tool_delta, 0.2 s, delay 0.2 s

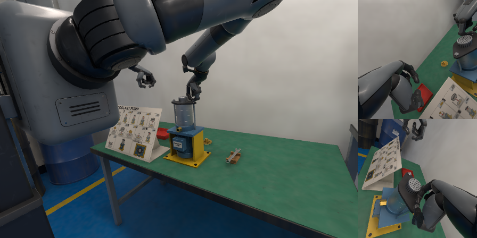R 63 142 810, 1 100 -1, -32 1 95, 1, tips 17 33 107, 25 56 109, 6 45 65, -14 43 58. L -189 75 975, 0 100 1, -80 0 -60, 6, tips 17 -30 108, 25 -62 109, 6 -44 75, -13 -40 67. Base. Camera 456, -2 27 96, 100 8 0

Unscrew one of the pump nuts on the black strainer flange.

R498499503500501523503t500497500i501503500m500499501r500499501 L500499500500500500499t500500500i500499500m500501500 B500500500
